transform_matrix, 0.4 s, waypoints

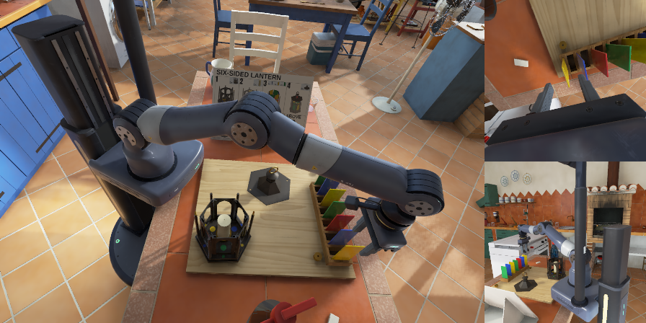R 730 23 188, 0 0 -100, -43 90 0, 52. Base. Camera 521 -353 748, -24 61 -75, 89 45 8
matrix: -0.903 -0.430 -0.002 0.730 -0.430 0.903 0.004 0.023 0.000 0.005 -1.000 0.188; gripper: 0.052
base: 0.000 0.000 0.000

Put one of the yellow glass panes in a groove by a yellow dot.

matrix: -0.906 -0.422 0.000 0.730 -0.422 0.906 0.007 0.023 -0.003 0.006 -1.000 0.169; gripper: 0.024
